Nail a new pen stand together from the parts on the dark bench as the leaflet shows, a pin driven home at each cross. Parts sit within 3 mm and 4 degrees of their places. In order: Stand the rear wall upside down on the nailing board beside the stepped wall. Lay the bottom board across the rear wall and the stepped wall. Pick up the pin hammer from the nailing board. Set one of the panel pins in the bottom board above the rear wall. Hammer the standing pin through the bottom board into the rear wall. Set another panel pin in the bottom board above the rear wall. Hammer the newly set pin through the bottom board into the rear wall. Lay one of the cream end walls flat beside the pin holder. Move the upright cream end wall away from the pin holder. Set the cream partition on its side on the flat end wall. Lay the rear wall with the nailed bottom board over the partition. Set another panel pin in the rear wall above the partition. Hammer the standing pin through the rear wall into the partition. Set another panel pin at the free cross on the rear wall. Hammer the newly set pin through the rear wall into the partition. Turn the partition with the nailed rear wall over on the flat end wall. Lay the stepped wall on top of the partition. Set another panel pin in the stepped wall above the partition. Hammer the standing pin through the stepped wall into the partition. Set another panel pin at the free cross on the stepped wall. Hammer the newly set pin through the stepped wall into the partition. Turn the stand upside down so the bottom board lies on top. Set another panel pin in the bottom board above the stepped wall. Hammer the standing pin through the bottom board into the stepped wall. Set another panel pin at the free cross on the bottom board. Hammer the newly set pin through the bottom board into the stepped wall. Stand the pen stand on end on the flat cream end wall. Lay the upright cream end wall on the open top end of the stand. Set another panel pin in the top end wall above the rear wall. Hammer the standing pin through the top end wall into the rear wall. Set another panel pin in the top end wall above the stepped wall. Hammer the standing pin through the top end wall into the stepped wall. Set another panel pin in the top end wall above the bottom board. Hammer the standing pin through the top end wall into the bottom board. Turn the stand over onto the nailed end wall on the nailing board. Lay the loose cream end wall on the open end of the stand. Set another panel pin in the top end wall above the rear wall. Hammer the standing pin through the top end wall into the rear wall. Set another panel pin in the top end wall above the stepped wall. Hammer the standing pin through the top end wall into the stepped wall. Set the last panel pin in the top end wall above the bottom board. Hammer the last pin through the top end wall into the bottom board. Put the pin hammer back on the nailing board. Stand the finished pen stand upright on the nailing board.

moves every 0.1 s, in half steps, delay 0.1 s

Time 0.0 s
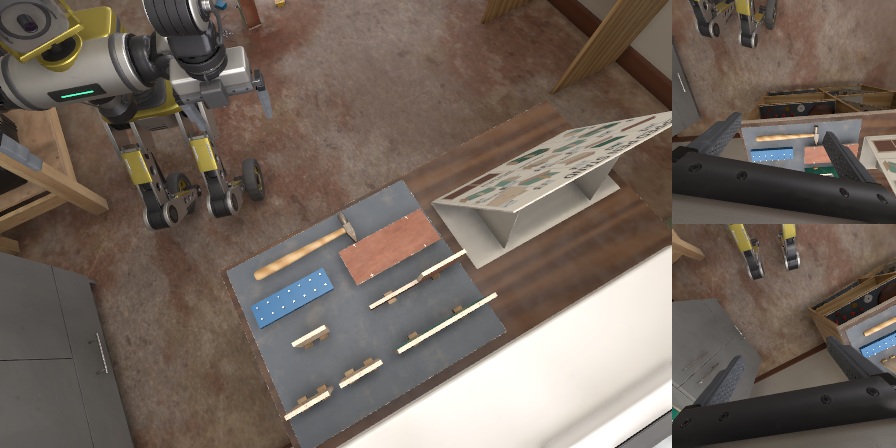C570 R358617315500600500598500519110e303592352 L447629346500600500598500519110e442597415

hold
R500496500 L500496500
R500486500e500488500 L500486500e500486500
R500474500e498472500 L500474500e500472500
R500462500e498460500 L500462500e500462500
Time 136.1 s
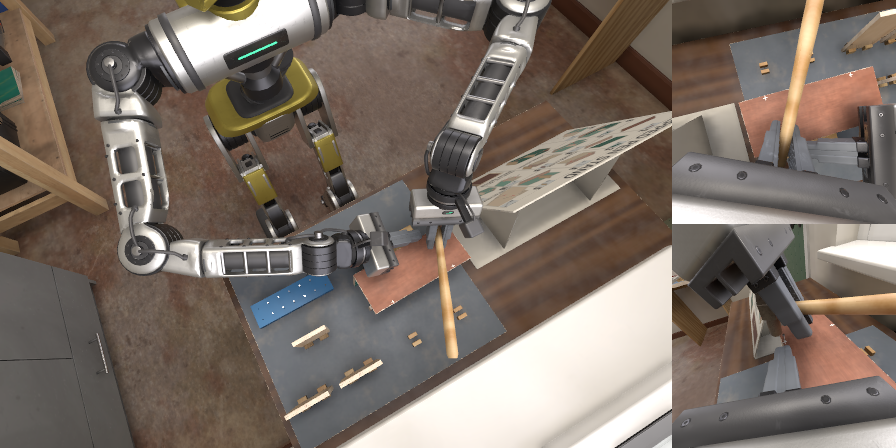C570 R532670304587540529532499405000e412641290 L539663297503593463400502497012e569612382

L505608503
L504540501
L498418500
L502488491e500490502
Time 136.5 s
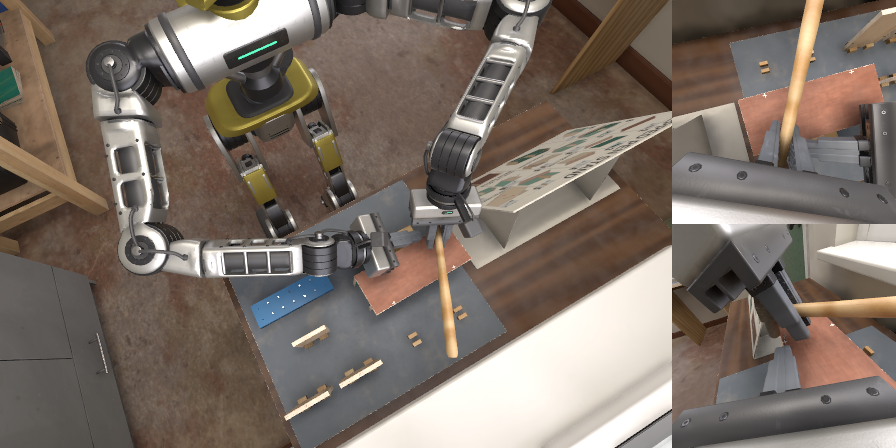C570 R532670303587540528531499405000e412641290 L539663297503593463400502497012e569612382

L505608503
L502540502
L495378495
L493370493
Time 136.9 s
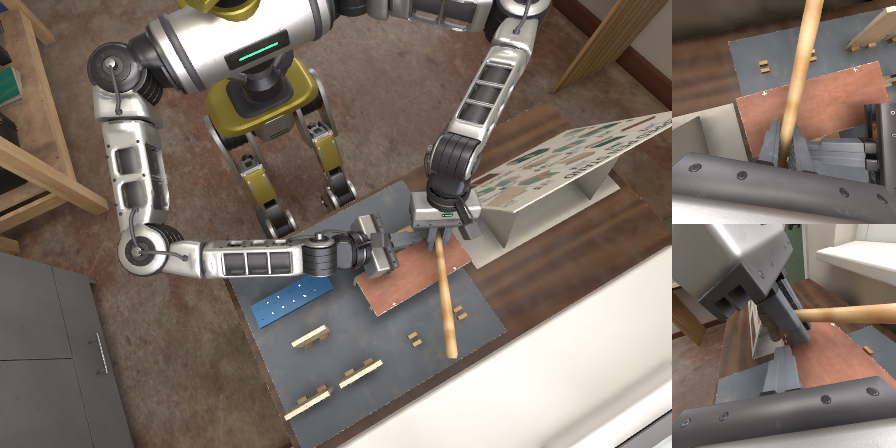C570 R532670303587540528531499405000e412641289 L539664297503593462400502497012e569612383

L496444501
hold
hold
R498520502 L502498498
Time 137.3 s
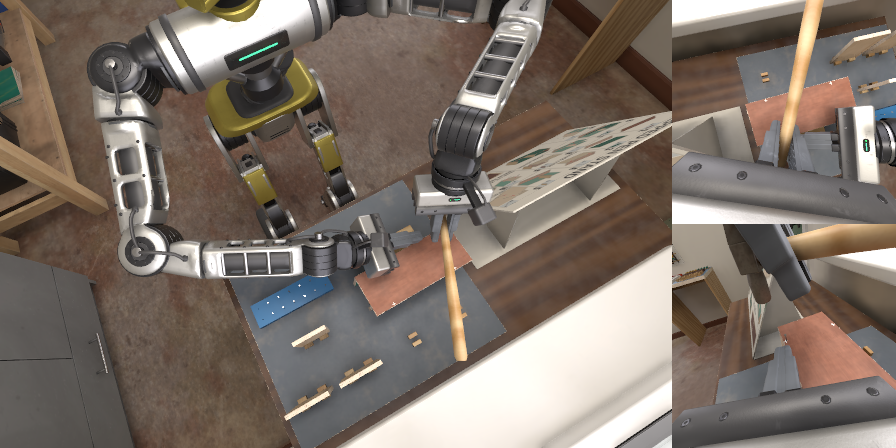C570 R532670303587540528531499405000e412641289 L538652297503593462400502497012e568606382

R498512500 L502492498
R500502500 L502486498
R503496493
R506494489
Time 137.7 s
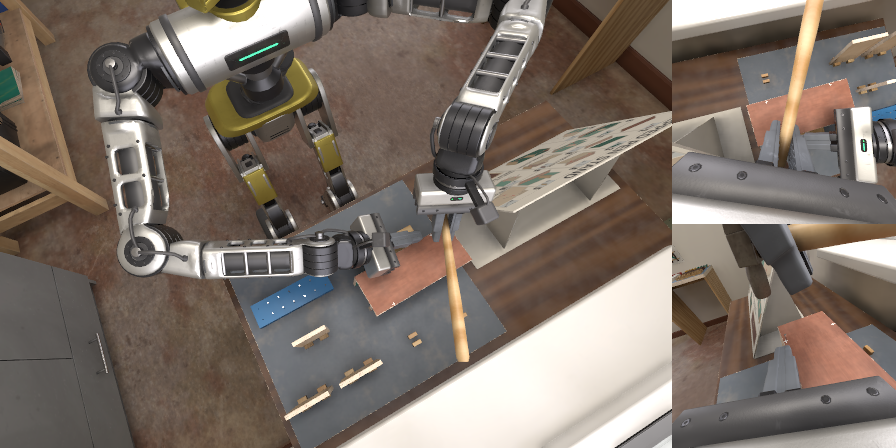C570 R532670303586541529532500405000e413640289 L538650297503593462400502497012e568605382

R506502491
R504514497
R500518500
R496522503 L500500500
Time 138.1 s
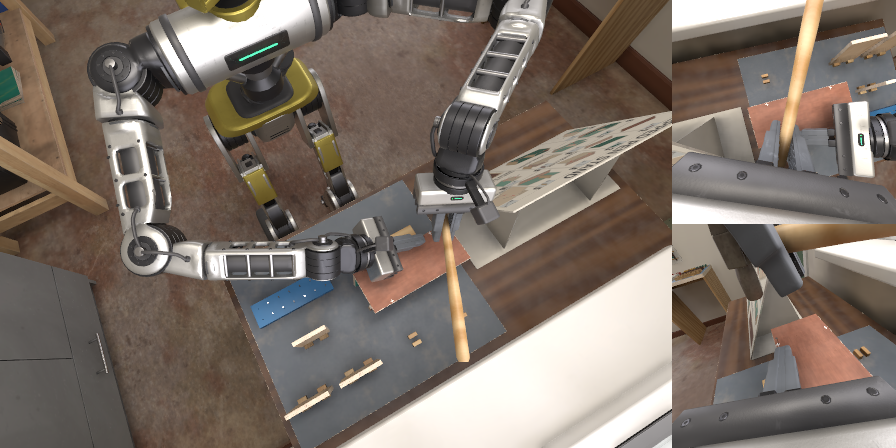C570 R533670302587541529532500405000e414640289 L538650297503593462400502497012e568605382

R493524507
R491524514
R490524512
hold
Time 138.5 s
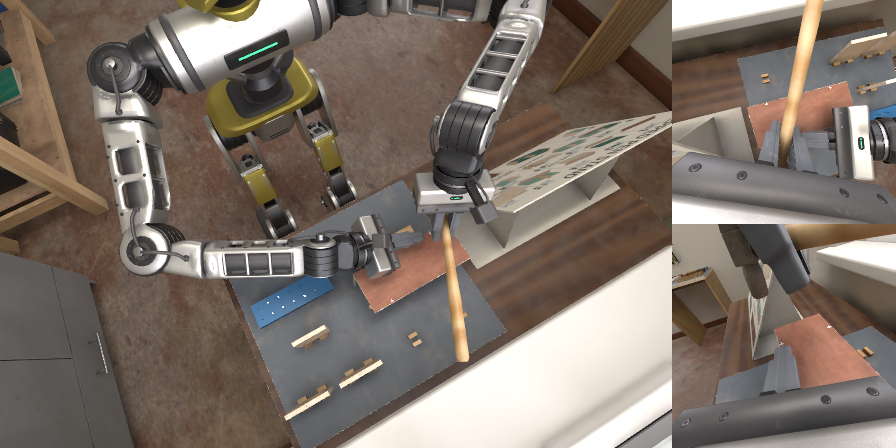C570 R532670304587540529532499405000e413641290 L538650297503593462400502497012e568605382

hold
L502518500
L508616500e507546507
L511684504e507572505
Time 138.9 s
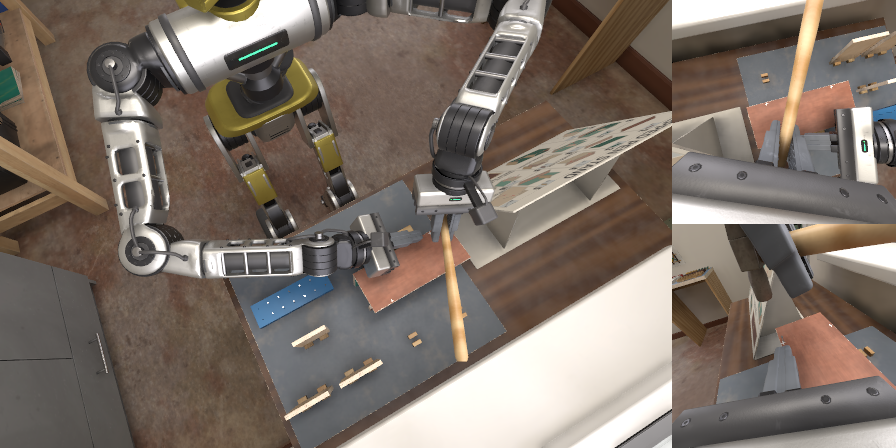C570 R532670304587539529531499405000e412641290 L538653297503592462400502497012e568606382

L504548501500500500500e503514505
R498520500 L493410506
L502488491
L507622505
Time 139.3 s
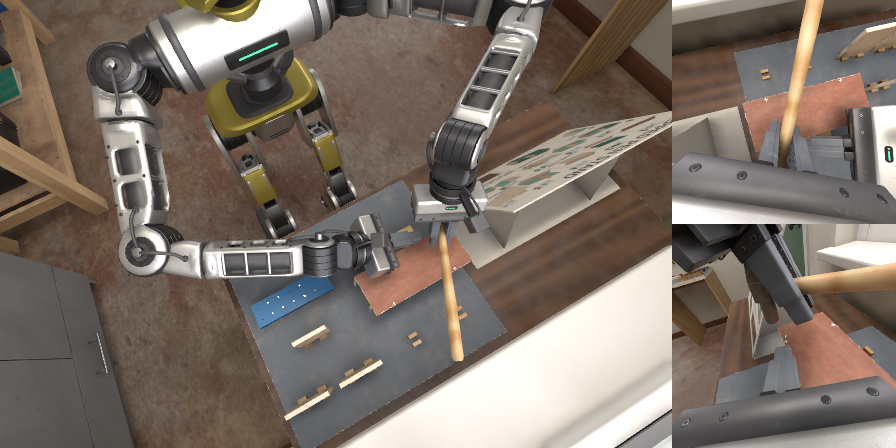C570 R532670304587540529532499405000e412641290 L539656296503592461400502497012e569608382

L505544503
L495368497500500500500e496438499
L494360491e496438501
L496436499e495468497
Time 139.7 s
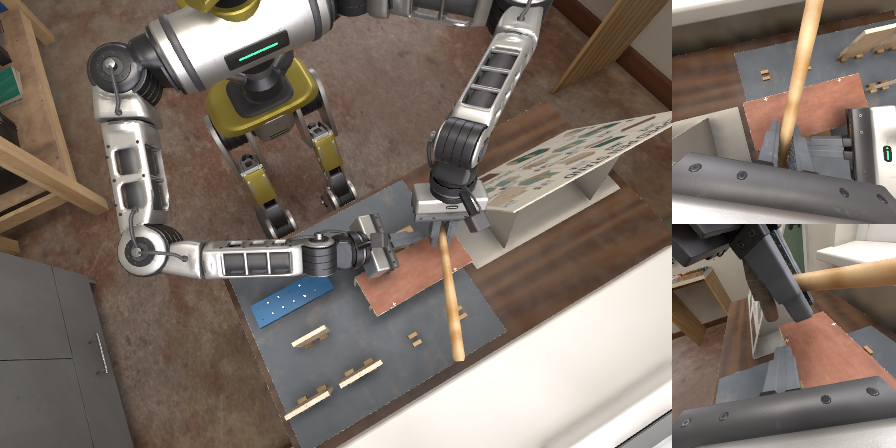C570 R532670303587540528531499405000e412641289 L538653296503592461400502497012e569609383

L502494500
hold
hold
R500510502 L502488498
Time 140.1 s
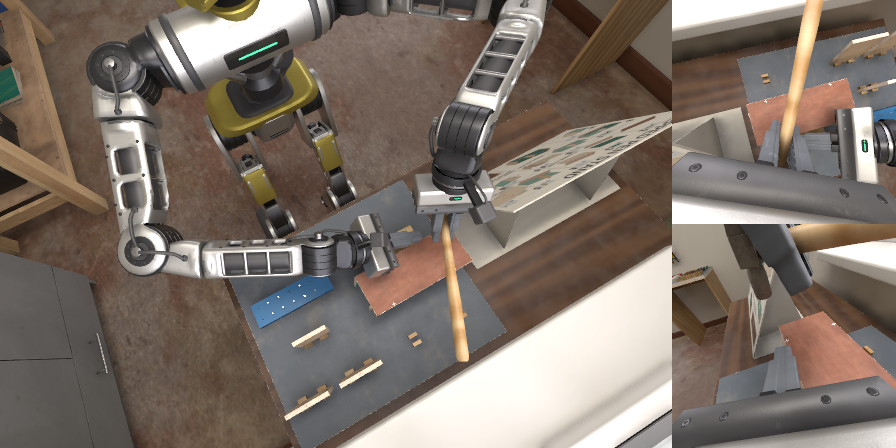C570 R532670304587540528531499405000e412641289 L538651297503592462400502497012e568605382

R500500500 L502480498
R505496493 L500484498
R508494488
R506502491
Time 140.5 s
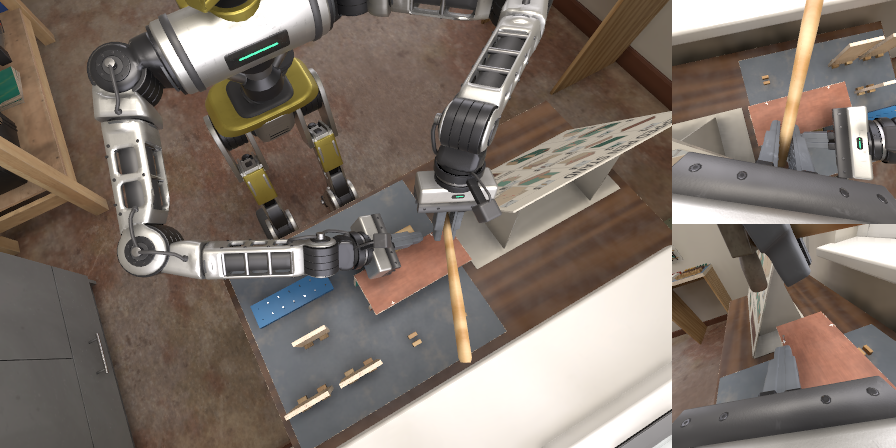C570 R532669303586542529532500405000e413639289 L538648297503592462400502497012e568604382

R503512495 L500498500
R502518500
R498522500
R493524507
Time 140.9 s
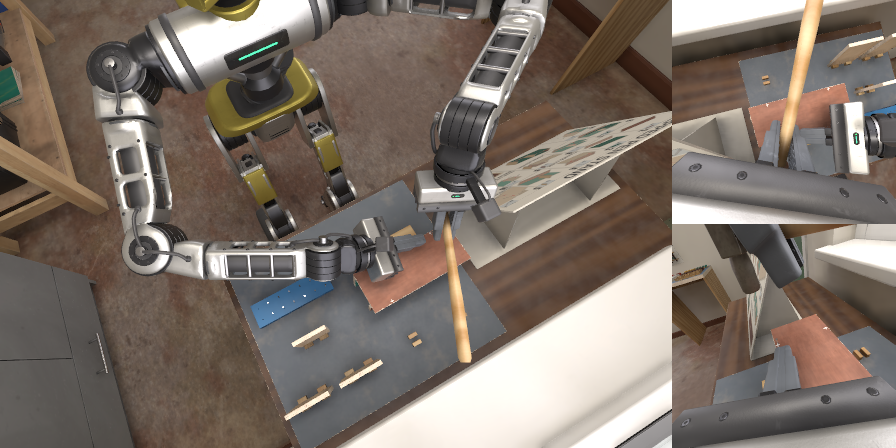C570 R533670302587541529532499405000e414641290 L538648297503592462400502497012e568603382

R489524515
R490524512
hold
hold
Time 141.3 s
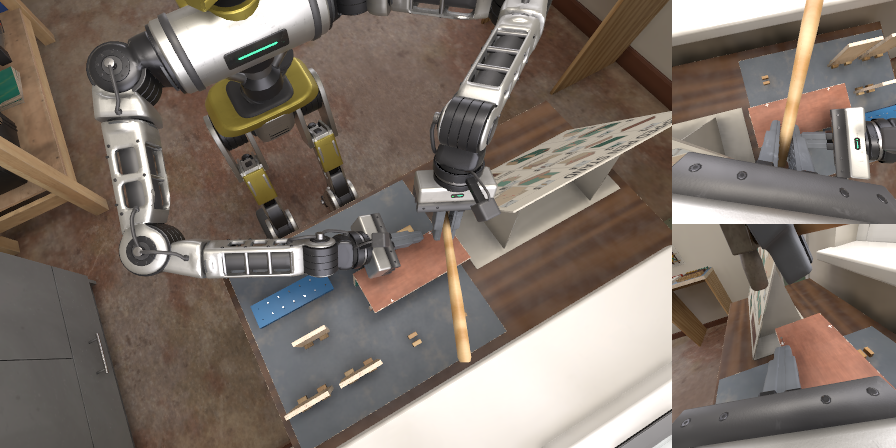C570 R532670303587540528531499405000e413641290 L538648297503592462400502497012e568603382

L504522499
L510638500
L513722505
Re500500500 L505560503e502522502
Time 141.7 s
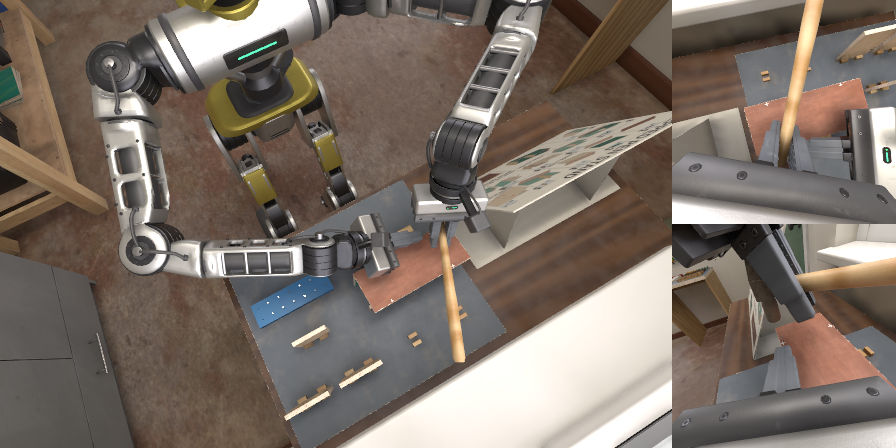C570 R532670304587539529531499405000e413641290 L539666297503592462400502497012e569608382

L491376508e496440499
R505504493500500500500 L508504478490500500500
R500504500500500502500 L506580489
R503506495 L506570499
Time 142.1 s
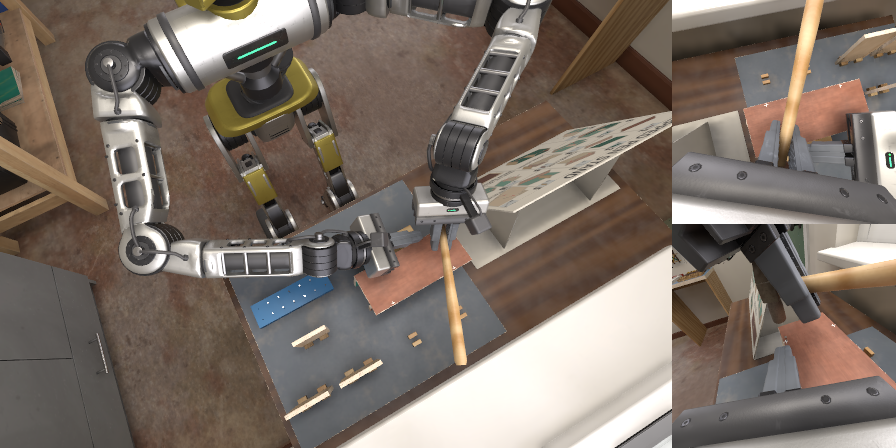C570 R532670304588539529532499405000e413641290 L539667296503592461400502497013e569609382

hold
hold
hold
hold
hold
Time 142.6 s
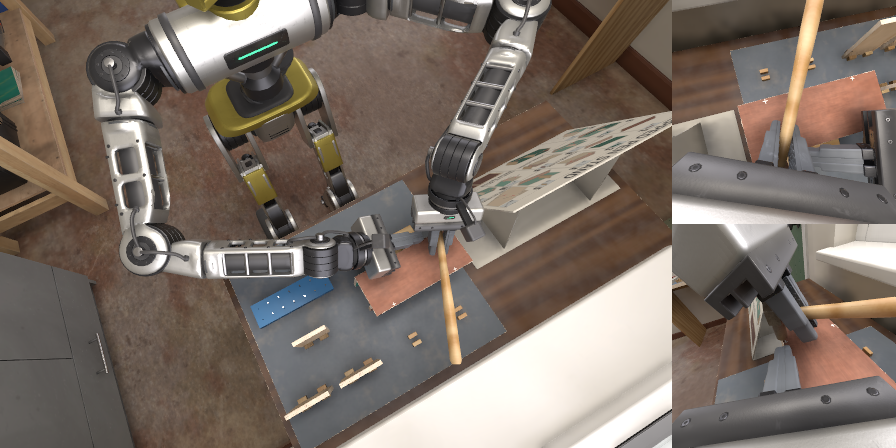C570 R532670303587540528531499405000e413641290 L540667295503592460400502497012e569613382

R501502496499500504500 L500484500
R504500491500498508500 L496464503500500502500
R502506491 L495438503
R501514496 L493428504503500504500
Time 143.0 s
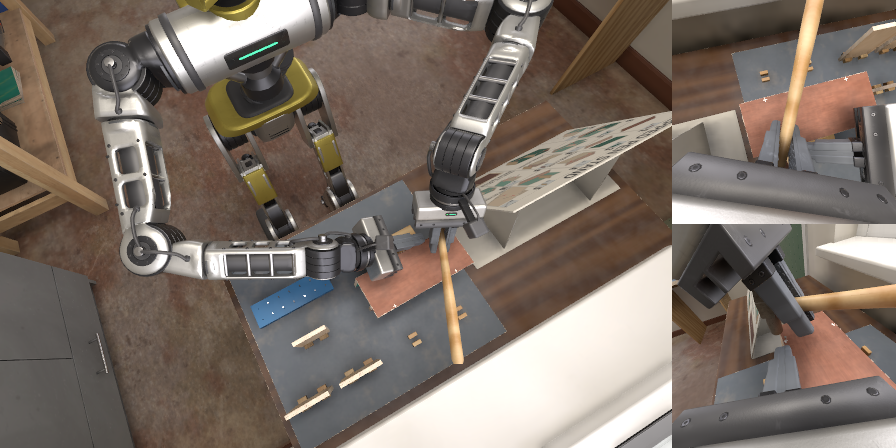C570 R533670302586543529532500405000e414640289 L539663296503592460400501497012e569612383

R500520500 L493434504
R498526502 L496456501
R494526509 L500480500
R491528514
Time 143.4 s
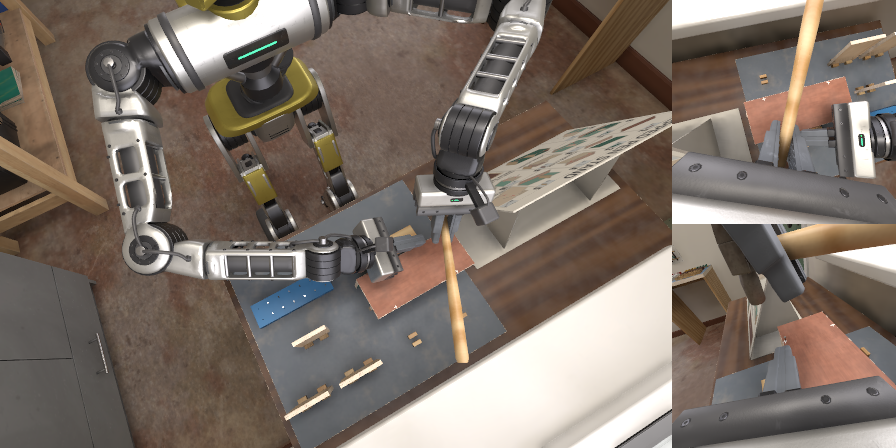C570 R533670302587541529532499405000e414641290 L538651296501592461400500497012e569607382

R492526512
R495526507
L502500500
L502520500
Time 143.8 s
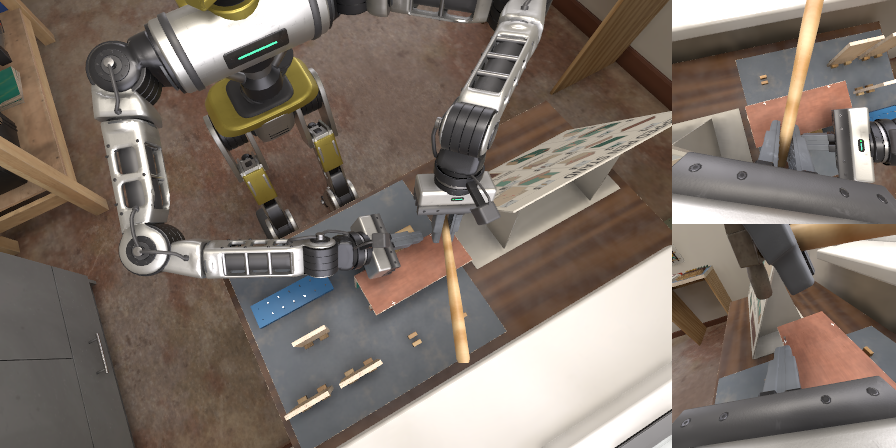C570 R532670303587540529532499405000e413641290 L538650296501592461400500497012e568606382

L508626500500498502500
L513702503e506580507
L505554503
L495388503
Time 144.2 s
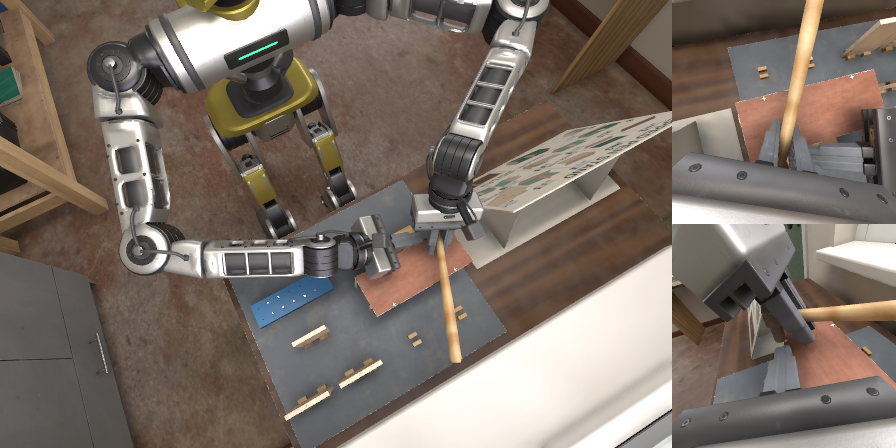C570 R532670303587540528532498405000e413641290 L539668296501592461400500496012e569614383

R506504489500502500500 L506504478492500500500
hold
hold
hold
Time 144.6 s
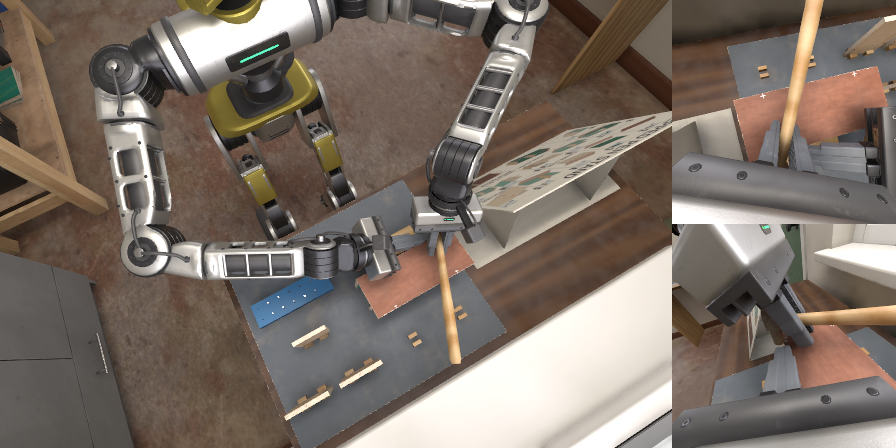C570 R533670302588539527531498405000e413642289 L540669295501592460400500496012e569615382

hold
hold
R498504502
hold
R500502500501498504500 L502484500
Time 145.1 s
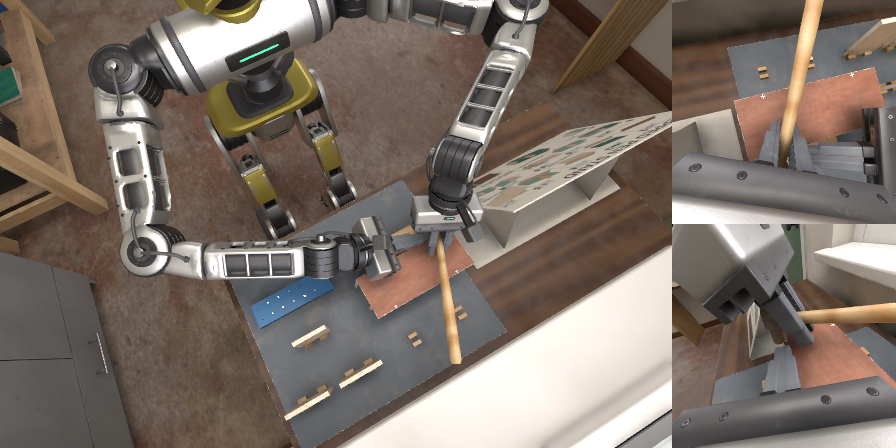C570 R533670302588540527531498405000e413641289 L539668295501592460400500496012e569614383

R503498495502496508500 L502458500
R505500493 L500440500500502502500
R505508495 L498438502
R502516498500500502500 L498454502e498472498
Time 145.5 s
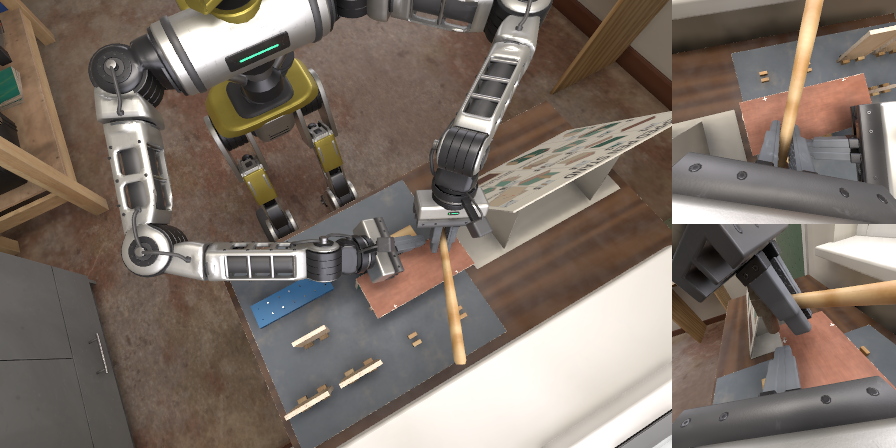C570 R533670301586543529532500405000e414640289 L540661295501592460400499497012e569612383

R500522498 L500478500e500486502
R495526503 Le500496500
R490526512
R489526515
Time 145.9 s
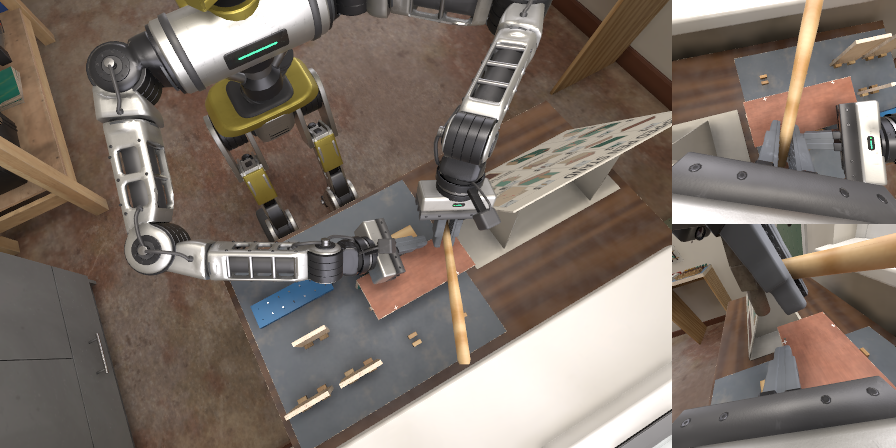C570 R534670301586541529532499405000e415641290 L539655296500592460400499497012e569608383

R492526510501500506500 L500500500
hold
hold
hold
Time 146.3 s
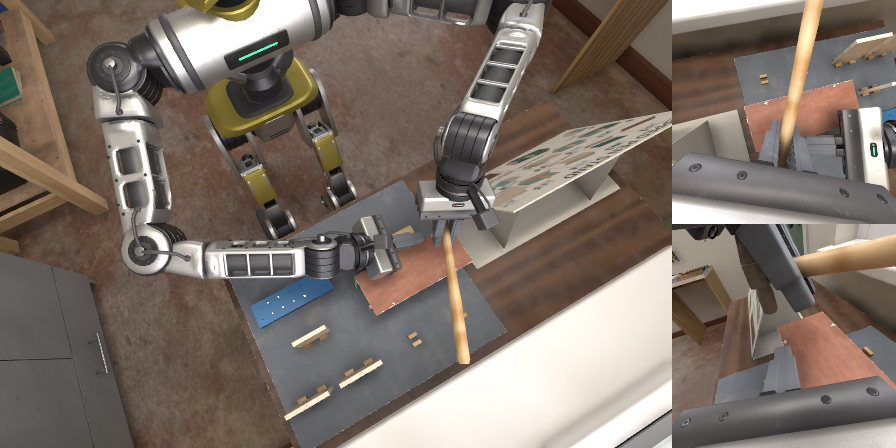C570 R533670303587540529532499405000e413641290 L539655296500592460400499497012e569608383

hold
hold
L504500497
hold
hold
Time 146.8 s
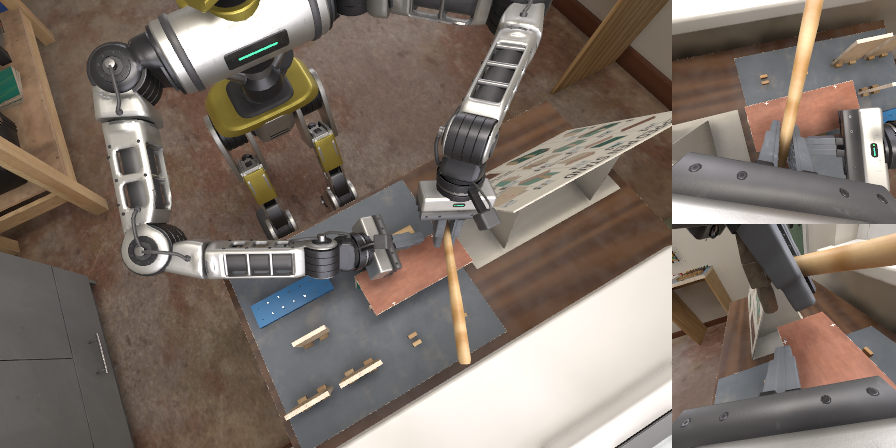C570 R533670303587540529532499405000e413641290 L540655295500592460400499497012e569608383

hold
L501486494
L500474488502500498500
L500478490
L503510495
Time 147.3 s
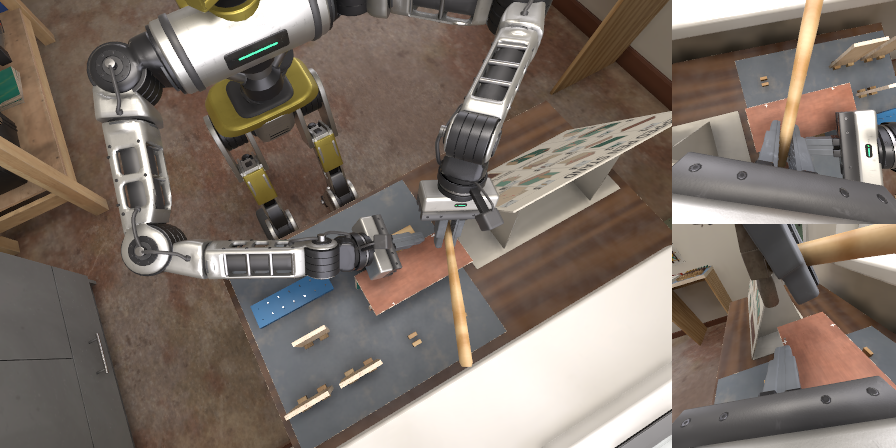C570 R533670303587540529532499405000e413641290 L540652294501592460400500497012e568607382

L508612500
L511680504
L502548502
L494392501e498448500
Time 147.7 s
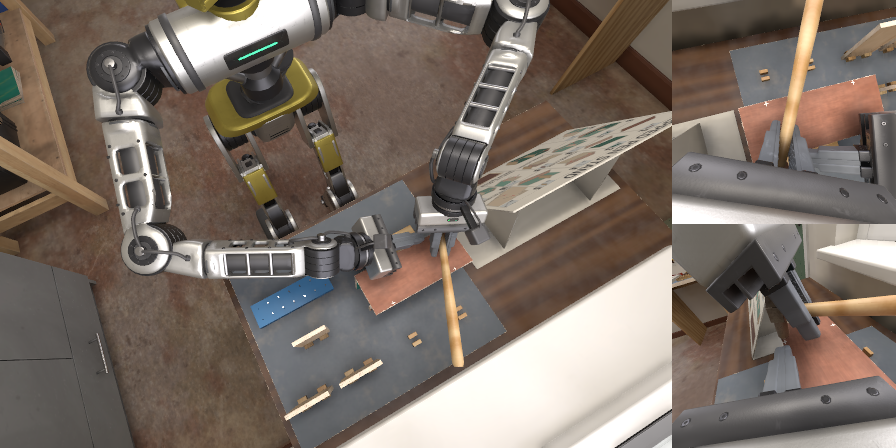C570 R533670303587540528532499405000e414641290 L541668294501592460400500497012e569615382

L498374490e498444502
L496438501e498472500
Le500498500
L501500496
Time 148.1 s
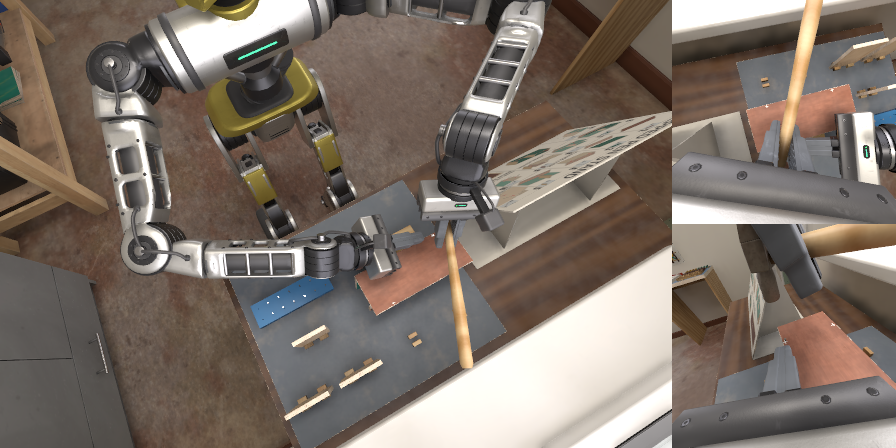C570 R533670303587540529532499405000e413641290 L540652294502592461400500497012e568607381

hold
L502518500
L508614498
L513682502500500498500e502572502
